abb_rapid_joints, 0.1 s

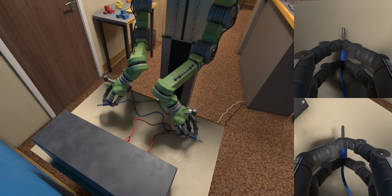R joints -26 -8 26 84 106 110 -53, 515 -158 82, 41 -49 -77, -77 -64 0, 0, tips 18 -3 145, 18 6 146, -18 9 146, -18 -8 146. L joints -14 -9 31 68 101 118 -33, 460 262 27, 5 63 -77, 100 -9 0, 0, tips 18 3 146, 18 -7 146, -18 -9 146, -18 8 147. Torso joints 800. Base. Camera 877 272 662, -59 -34 -73, -48 88 -2
T_ROB_R: MoveAbsJ [-26.1,-7.9,25.5,83.8,106.3,109.7,-53.2], vmax, fine, tool0;
T_ROB_R: g_MoveTo 0.0;
T_ROB_R: Set_thumb [18.4,-3.2,145.4];
T_ROB_R: Set_index [18.4,5.6,146.1];
T_ROB_R: Set_middle [-18.4,8.6,146.3];
T_ROB_R: Set_ring [-18.4,-8.3,146.2];
T_ROB_L: MoveAbsJ [-14.4,-8.7,31.0,67.6,101.2,118.2,-32.6], vmax, fine, tool0;
T_ROB_L: g_MoveTo 0.0;
T_ROB_L: Set_thumb [18.4,3.4,145.7];
T_ROB_L: Set_index [18.4,-6.7,145.9];
T_ROB_L: Set_middle [-18.4,-8.6,146.5];
T_ROB_L: Set_ring [-18.4,8.4,146.5];
Set_torso [800.0];
Set_base [0.0,0.0,0.0];

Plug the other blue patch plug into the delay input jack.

T_ROB_R: MoveAbsJ [-25.2,-8.0,24.5,85.1,115.7,98.0,-58.9], vmax, fine, tool0;
T_ROB_R: Set_thumb [18.4,27.7,122.3];
T_ROB_R: Set_index [18.4,-39.2,108.4];
T_ROB_R: Set_middle [-18.4,-37.0,110.2];
T_ROB_R: Set_ring [-18.4,36.5,110.0];
T_ROB_L: MoveAbsJ [-15.3,-10.7,35.2,69.6,98.2,122.7,-38.3], vmax, fine, tool0;
T_ROB_L: g_MoveTo 0.4;
T_ROB_L: Set_thumb [18.4,-13.6,135.7];
T_ROB_L: Set_index [18.4,19.3,130.9];
T_ROB_L: Set_middle [-18.4,18.4,130.5];
T_ROB_L: Set_ring [-18.4,-18.6,130.5];
Set_base [0.1,0.0,0.0];
